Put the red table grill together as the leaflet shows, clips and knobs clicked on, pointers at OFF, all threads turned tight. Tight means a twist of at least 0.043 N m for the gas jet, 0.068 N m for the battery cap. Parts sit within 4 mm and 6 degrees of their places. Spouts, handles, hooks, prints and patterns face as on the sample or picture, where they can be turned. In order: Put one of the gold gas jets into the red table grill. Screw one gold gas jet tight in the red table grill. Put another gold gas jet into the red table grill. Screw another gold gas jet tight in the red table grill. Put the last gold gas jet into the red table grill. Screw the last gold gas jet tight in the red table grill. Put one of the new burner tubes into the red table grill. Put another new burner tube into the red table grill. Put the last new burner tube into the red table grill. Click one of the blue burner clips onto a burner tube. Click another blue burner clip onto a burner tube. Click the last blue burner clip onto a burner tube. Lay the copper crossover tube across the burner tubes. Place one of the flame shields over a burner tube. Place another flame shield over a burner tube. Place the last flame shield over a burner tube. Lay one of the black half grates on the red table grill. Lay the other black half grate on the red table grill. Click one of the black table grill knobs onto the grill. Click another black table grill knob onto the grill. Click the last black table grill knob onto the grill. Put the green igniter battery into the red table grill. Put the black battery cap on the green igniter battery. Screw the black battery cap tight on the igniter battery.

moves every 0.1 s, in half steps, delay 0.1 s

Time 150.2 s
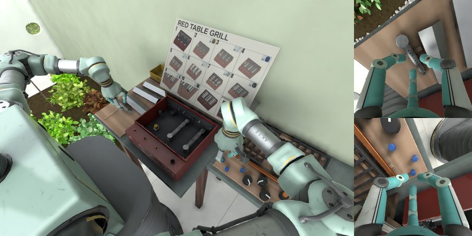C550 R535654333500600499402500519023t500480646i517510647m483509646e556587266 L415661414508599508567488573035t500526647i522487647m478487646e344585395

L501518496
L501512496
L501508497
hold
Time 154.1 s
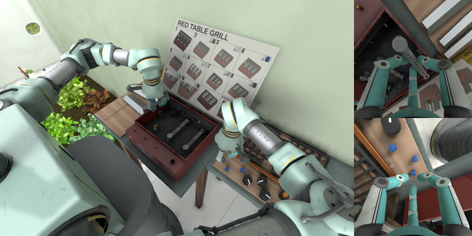C550 R536654333500600499402500519023t500480646i517510647m483509646e556588266 L472637384493598516436483575020t500519647i515490645m486492646e413583404

L510546492e514532493
L501546497t500494497i502503500m502505498e504538494
L498546501e501534496
L497542499t500493497e501528496
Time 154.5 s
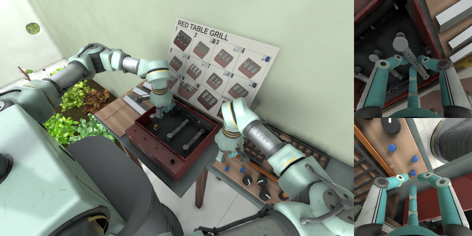C550 R536654333500600499402500519023t500480646i517510647m483509646e556588266 L474646383493598516430483569021t500520647i516491645m486492645e415589403

L497534499t500492497e501514497
L497526499e501508497
L497514499t500491496i499504499m503506498e502500499
Li498504499m504507497
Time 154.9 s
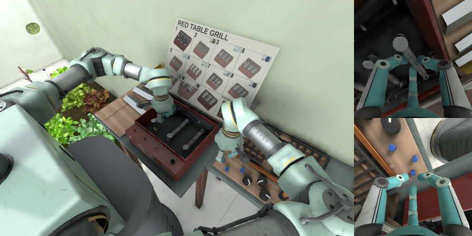C550 R536654333500600499402500519023t500480646i517510647m483509646e556588266 L474652383493598516430483570021t500520646i516491646m485492645e415591403

Lt500490496
Lt500491496
hold
hold
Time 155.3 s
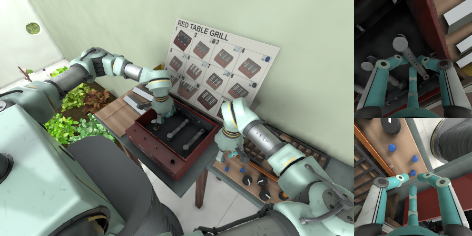C550 R536654333500600499402500519023t500480646i517510647m483509646e556588266 L474653383493598516430483569020t500519646i516491646m486492645e415591403

hold
L497498499
L496498499
hold
Li500505499
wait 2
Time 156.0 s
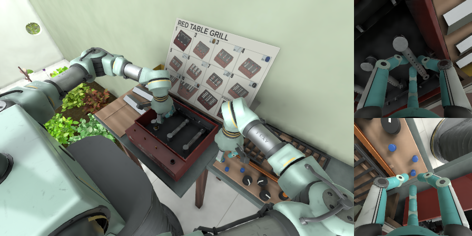C550 R536654333500600499402500519023t500480646i517510647m483509646e556588266 L474653383493598516430483569020t500520646i516491646m486492645e414591403

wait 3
L500498500503498501500
L502500499508498504500
L504502499512498504500
L506504498515498506500
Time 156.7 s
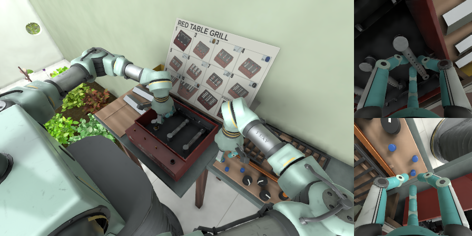C550 R536654333500600499402500519023t500480646i517510647m483509646e556588266 L474653383491598520430480568020t500520646i516491646m486492645e417590402

L505504496512498504500e529484492
L501506497
L499506498
L497508499
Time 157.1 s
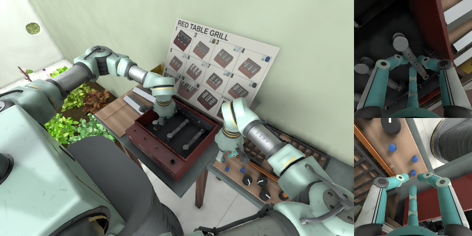C550 R536654333500600499402500519023t500480646i517510647m483509646e556588266 L475655383489596525430475566020t500520646i516491646m486492645e420588401

L497508499
L497508499
L497508499
L497510499
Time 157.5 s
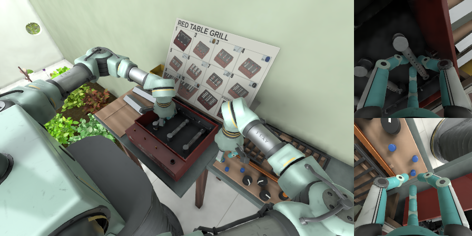C550 R536654333500600499402500519023t500480646i517510647m483509646e556588266 L475657383489596525430475566020t500520646i516491646m486492645e420590401

L497510499
L497508499
L497506499
L497504499
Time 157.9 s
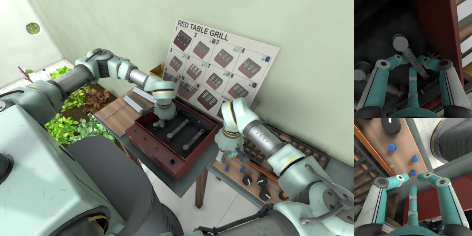C550 R536654333500600499402500519023t500480646i517510647m483509646e556588266 L475659383489596525430475566020t500520646i516491646m486492645e420591401

L499502498
hold
hold
hold
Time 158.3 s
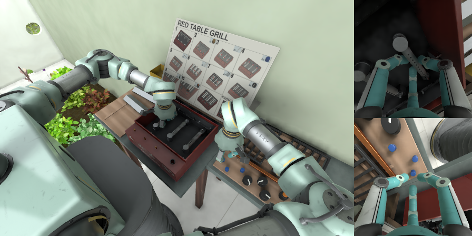C550 R536654333500600499402500519023t500480646i517510647m483509646e556588266 L475659383489596525430475566023t500522647i517491646m485491645e420591401

Lt500493497i500503499m503505498
Lt500498499i500501500m501502499
Lt500501500i501500500m499500500
Lt500502500i502499500m498499500
Lt500503500i503498500m497499500
Lt500502500
Li502499500m498499500
Lm497498501
Li501499501m497498501
Li501499501
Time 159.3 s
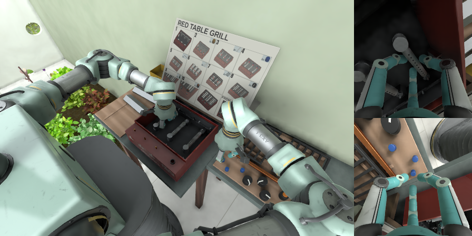C550 R536654333500600499402500519023t500480646i517510647m483509646e556588266 L475659383489596525430475566031t500524647i520488647m480488646e420591401

Li501499501
Lm499499500
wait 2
R497504499 L497482499
R497510499 L497466499
R497518499 L497446499
R497524499 L497434499
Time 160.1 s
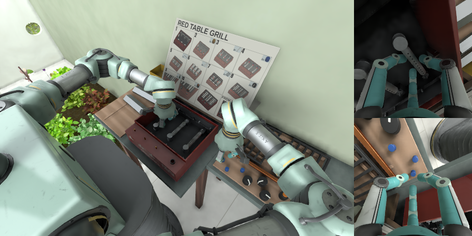C550 R536656333500600499402500519023t500480646i517510647m483509646e556589266 L475656383489596525429475566031t500524647i520488647m479488646e420588401

R497528499 L498426501
R497528499 L497426499t500504500i504498500m496498500
R497524499 L494434502500506500500t500513500i511494500m489494500
R497520499 L486444507497514503500t500520500i518490500m482490500
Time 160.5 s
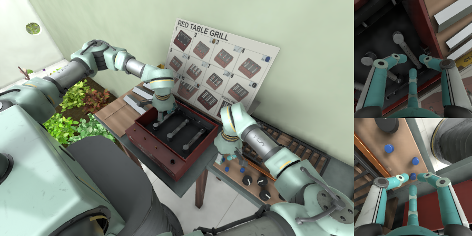C550 R535661333500600499402500519023t500480646i517510647m483509646e555593266 L475644383489596525430475566036t500526647i522487647m478487646e420580402

R497512499 L467456522491532505500t500520500i518490500m483490500
R497508499 L448468539486552509500t500512500m488493500
L425480557480578511500
Rt500504500i496498500m503498500 L406490570477598512500
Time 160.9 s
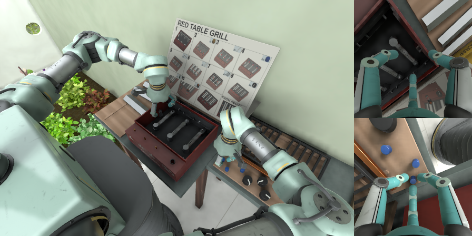C550 R536664333500600499402500519023t500480646i517510647m483509646e555594266 L469636388491597522448477582078t500547647i541477647m460477646e408574406

Rt500505500m504498500 L395500576476610510500
Rt500505500i496498500m504498500 L392508579475614508500
Rt500505500i495498500m504498500 L395518576479614505500
R499498498t500505500i496498500m504498500 L399524575480610505500
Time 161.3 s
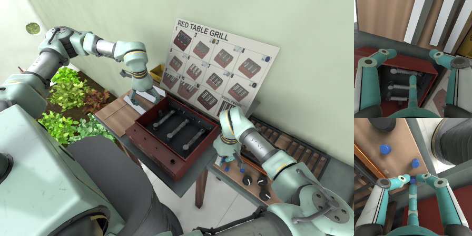C550 R535664333500600499402500519014t500486647i513508647m487508646e555594266 L451637401496599511511490599080t500548647i542476647m458476646e381571407

Rt500503500i495497500m504498500 L410530565484598501500
Rt500502498i496497497m504498497 L426534555487584498500
Rt500505497i492495495m508495495 L448538539491560499500
Rt500506496i492495494 L469542521496536499500
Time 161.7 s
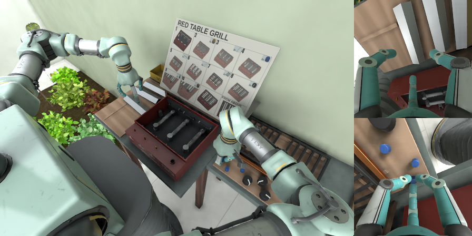C550 R535664333500600499402500519011t500487647i511507647m488507647e555594266 L436643413500600502564499577080t500548647i542476647m458476646e366573405

Ri492496496 L486540507498518501500
Ri493496496 L496538499
Rm508496496 L499530498
L499524498
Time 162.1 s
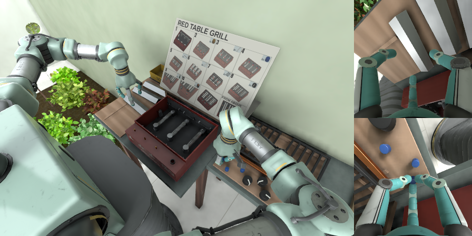C550 R535664333500600499402500519010t500488646i511506646m488506646e555594266 L433651415500600500572500569080t500548647i542476647m458476646e365577405

L499514498
hold
hold
hold
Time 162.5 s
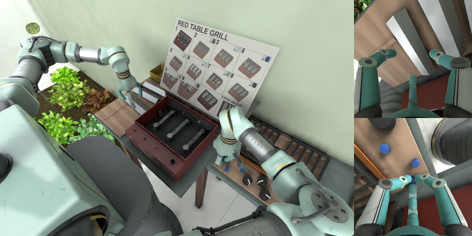C550 R535664333500600499402500519010t500488646i511506646m488506646e555594266 L433654415500600500572500569080t500548647i542476647m458476646e365578405

hold
hold
L501496496
hold
hold
L501496497
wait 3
R499494498
R499492498
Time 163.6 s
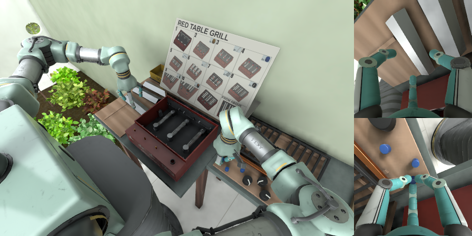C550 R535664333500600499402500519010t500488646i511506646m488506646e555594266 L433653415500600500572500569080t500548647i542476647m458476646e365578405

R499486498
R499478498
R499460498
R499440498
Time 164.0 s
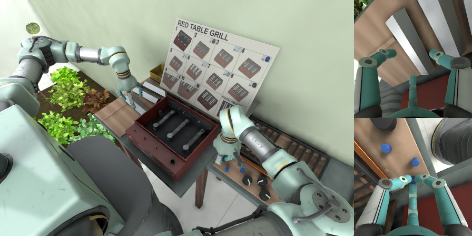C550 R535661333500600499402500519010t500488646i511506646m488506646e556592266 L433653415500600500572500569080t500548647i542476647m458476646e365578405

R496418501502500499500
R488406508
R474402528504500499500
R455404549505500496500
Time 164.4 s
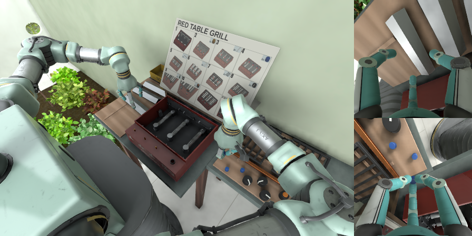C550 R534645335501600501402501519010t500488646i511506646m488506646e556583268 L433653415500600500572500569080t500548647i542476647m458476646e365578405

R436418573506502494500
R423434590506502494500
R412456600508502493500
R409472605510502492500
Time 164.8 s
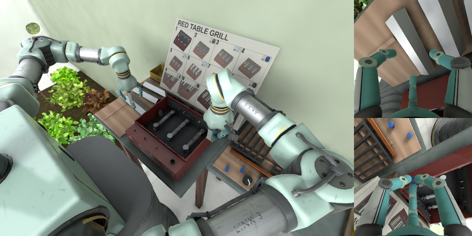C550 R521633350505600505402504520010t500488646i511506646m488506646e550576285 L433653415500600500572500569080t500548647i542476647m458476646e366578405

R408490603510502492500
R410502602510502492500
R410514602510502492500
R408522603510502492500
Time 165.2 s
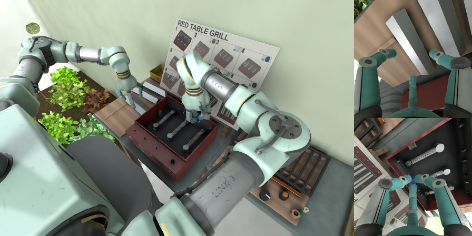C550 R507632367509599509403507521010t500488646i511506646m488506646e537576304 L433654415500600500572500569080t500548647i542476647m458476646e366577405

R408530603510500492500
R413536597510500492500
R423538585510502492500
R437540570508502493500
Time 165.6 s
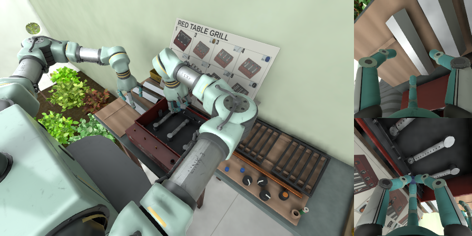C550 R489639388514598515403511523010t500488646i511506646m488506646e519580319 L433654415500600500572500569080t500548647i542476647m458476646e366577405

R459540546507500496500
R477538525
R491534510
R498530501
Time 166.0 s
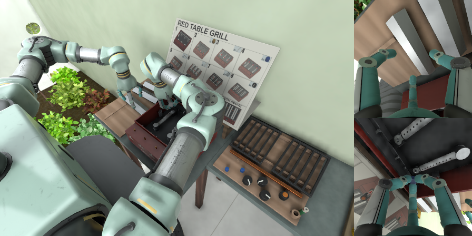C550 R484647395516597517403512523010t500488646i511506646m488506646e510585324 L433653415500600500572500569080t500548647i542476647m458476646e366577405

R499524496502500499500
R499518496
R499510496
hold
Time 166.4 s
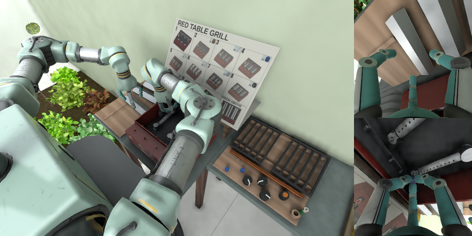C550 R483651395516597518403512523010t500488646i511506646m488506646e510588324 L433653415500600500572500569080t500548647i542476647m458476646e366577405

hold
hold
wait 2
Rt500505498i493497496m509495495
hold
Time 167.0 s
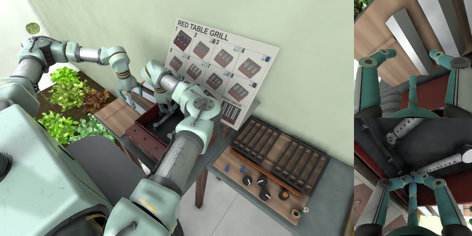C550 R483651395516597518403512523010t500488646i511506646m488506646e510588324 L433653415500600500572500569080t500548647i542476647m458476646e366577405

hold
R501498496
R502502493
R502506493
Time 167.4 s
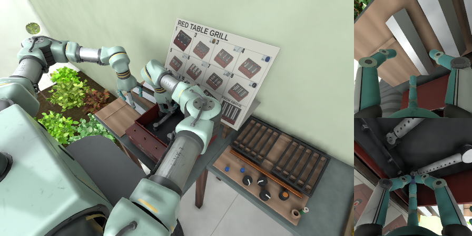C550 R483651395516597518403512523010t500487646i511506646m488506646e510588324 L433653415500600500572500569080t500548647i542476647m458476646e366577405

R503508497
R502506499
R500504500
R499502498
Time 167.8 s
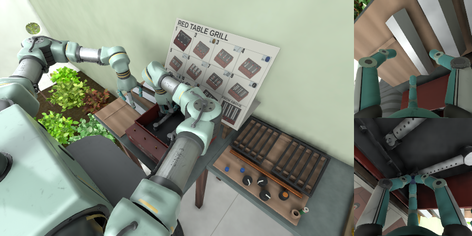C550 R484653395516597518403512523010t500487646i511506646m488506646e510589324 L433653415500600500572500569080t500548647i542476647m458476646e366577405

R501502496
R501502496
hold
hold
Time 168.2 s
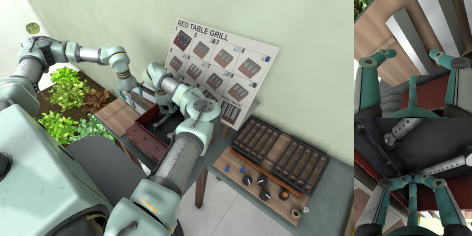C550 R484654395516597518403512523010t500487646i511506646m488506646e510590324 L433653415500600500572500569080t500548647i542476647m458476646e366577405

R499498496i494497497m507496496
R498496494t500502499i498499499m503498498
R498494494t500499500i501500500m500501500
R499492496t500498500i502501500m499501500
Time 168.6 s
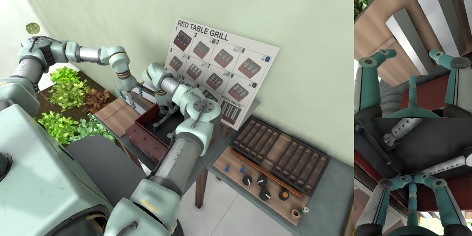C550 R484654395516597518403512523011t500487646i511506646m487506646e510590323 L433653415500600500572500569080t500548647i542476647m458476646e366577405

R499486496t500497500i503502500m498502500
R501480497498500501500t500504498i495498498m505498498
R504478501494500506500t500515493i483490490m518491490
R508480506487500513500t500523487i473484480m527485480
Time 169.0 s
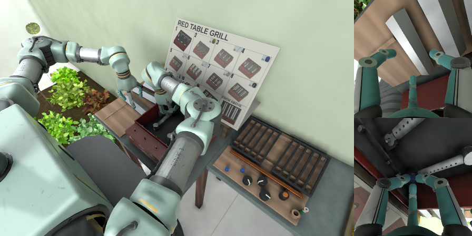C550 R484652394516597517403512523009t500487645i511506645m489506645e510588324 L433653415500600500572500569080t500548647i542476647m458476646e366577405

R506486504489500512500t500500503i501501503m499500503
R503494501i502502504
Rt500499503m499501504
Rt500504500i498499501m503499501
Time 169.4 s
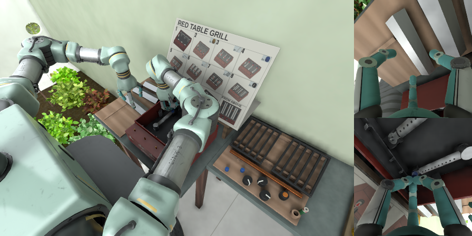C550 R484650396510599511403508522002t500491647i508505646m492505647e508587325 L433654415500600500572500569080t500548647i542476647m458476646e366577405

Rt500505500i497498501m504498500
Ri496497500m504497499
Rt500505498i495497497m506496497
Rt500506497i494496496m507495496
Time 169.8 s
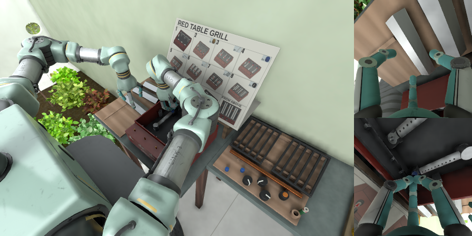C550 R484650396510599512403508522000t500493648i507504647m493504648e508587325 L433653415500600500572500569080t500548647i542476647m458476646e366577405

R501502497
R501506497m507496496
R501510496
R499510496
R499510496
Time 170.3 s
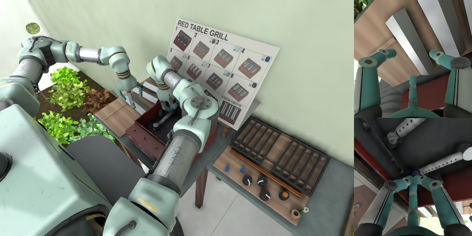C550 R484651396510599512403508522000t500493648i506504647m494504647e508588325 L433653415500600500572500569080t500548647i542476647m458476646e366577405

R501514497
R501518497t500505497i495498498
R504520499
R504524499t500510495i491495495m512494493
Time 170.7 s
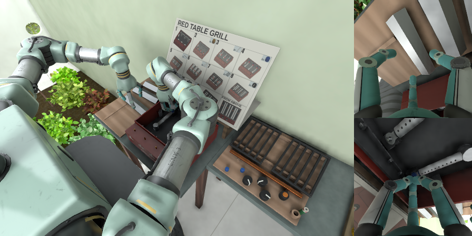C550 R484652395510599512403508522000t500493648i505503645m493504647e508589325 L433653414500600500572500569080t500548647i542476647m458476646e366577405

R504526499t500519488i480489486m524487482
R504530499t500528481i470483475m533481470
R504534499t500528481i470483475m533481470
R504538499
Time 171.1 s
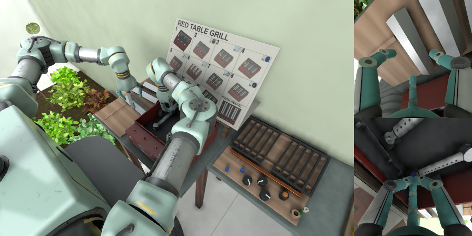C550 R484653396511599512403508522000t500494647i504502644m494503647e507589325 L433653414500600500572500569080t500548647i542476647m458476646e366578405

R504544499
R503500501500500500500
R502500499498500501500
hold
